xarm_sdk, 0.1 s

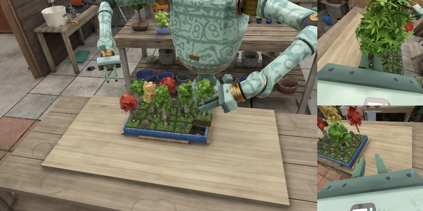R 507 -253 156, 60 64 -48, 75 -65 7, 30. L 527 249 195, 41 -78 -47, -89 -46 -1, 12. Base. Camera 1193 585 794, -61 -50 -62, -58 81 -9
right.set_servo_cartesian([506.8, -252.6, 156.5, 171.9, -61.3, 56.3])
right.set_gripper_position(229)
left.set_servo_cartesian([526.6, 248.5, 194.7, -178.4, -61.7, -64.0])
left.set_gripper_position(90)
base.move(0.0, 0.0, 0.0)

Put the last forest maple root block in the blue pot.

right.set_servo_cartesian([506.9, -252.6, 156.7, 171.8, -61.3, 56.3])
left.set_servo_cartesian([532.0, 229.6, 195.4, -178.6, -61.6, -60.1])
left.set_gripper_position(72)
